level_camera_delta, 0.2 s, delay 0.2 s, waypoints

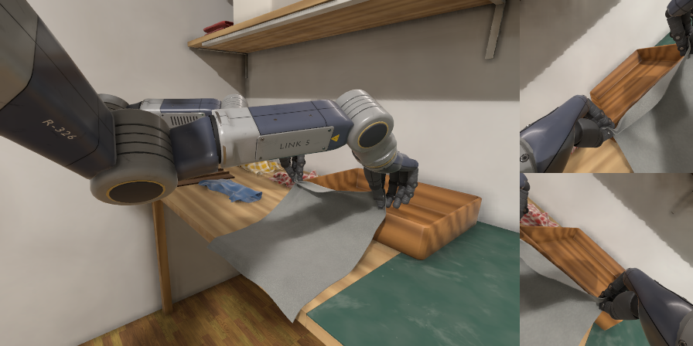R 247 199 523, 20 96 20, 67 -28 68, 0, tips 15 43 125, 23 51 126, 4 49 126, -13 47 122, -28 49 110. L 97 205 709, 25 96 12, -87 28 -42, 0, tips 13 -43 125, 23 -53 126, 5 -48 125, -12 -47 122, -27 -49 110. Base. Camera 1070, 0 27 96, 100 -1 0

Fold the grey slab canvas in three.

R495502496500500500501t503530485i496482492m501492495r500500500l500500500 L495503496500500498500t506470486i496521491m500507496l500500500 B501500500
